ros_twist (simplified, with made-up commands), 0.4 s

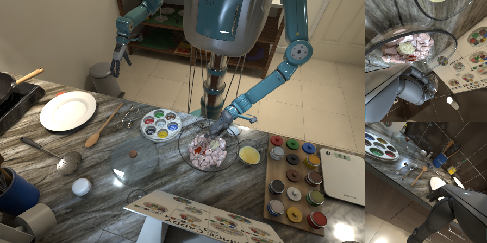R 382 -405 103, 0 0 -100, 100 0 0, 96, tips 15 -12 123, 21 106 124, 4 106 125. L 599 196 158, 85 -11 51, -43 41 81, 0, tips 16 -38 124, 27 -50 124, 6 -53 125. Base. Camera 1050 316 796, -55 -30 -78, -47 88 -1

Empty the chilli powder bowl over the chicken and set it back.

right_twist: {linear: {x: 0.000, y: 0.000, z: 0.000}, angular: {x: 0.00, y: 0.00, z: 0.00}}
right_gripper: {position: 0.096}
right_thumb: {thumb_x: 0.000, thumb_y: 0.000, thumb_z: 0.000}
right_index: {index_x: 0.000, index_y: 0.000, index_z: 0.000}
right_middle: {middle_x: 0.000, middle_y: 0.000, middle_z: 0.000}
left_twist: {linear: {x: 0.001, y: 0.000, z: -0.019}, angular: {x: -0.49, y: 0.43, z: 0.13}}
left_gripper: {position: 0.000}
left_thumb: {thumb_x: 0.000, thumb_y: 0.000, thumb_z: 0.000}
left_index: {index_x: -0.001, index_y: -0.004, index_z: 0.003}
left_middle: {middle_x: 0.000, middle_y: 0.000, middle_z: 0.000}
cmd_vel: {linear: {x: 0.000, y: 0.000}, angular: {z: 0.000}}
